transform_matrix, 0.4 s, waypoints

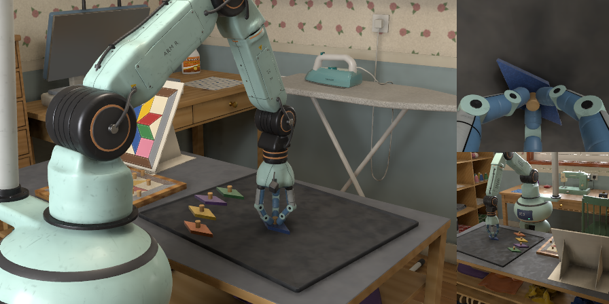R 476 -28 811, 0 0 -100, -9 100 0, 9, tips 0 -13 146, 11 6 146, -11 6 146. Base. Camera -623 -858 1413, 71 63 -30, 66 -75 -2
matrix: -0.996 -0.086 0.001 0.476 -0.086 0.996 -0.002 -0.028 -0.001 -0.002 -1.000 0.811; gripper: 0.009; thumb: 0.000 -0.013 0.146; index: 0.011 0.006 0.146; middle: -0.011 0.006 0.146
base: 0.000 0.000 0.000

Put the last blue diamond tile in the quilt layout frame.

matrix: -0.998 -0.069 0.001 0.475 -0.069 0.998 -0.002 -0.021 -0.001 -0.002 -1.000 0.830; gripper: 0.000; thumb: 0.000 -0.007 0.143; index: 0.003 0.002 0.142; middle: -0.003 0.002 0.142
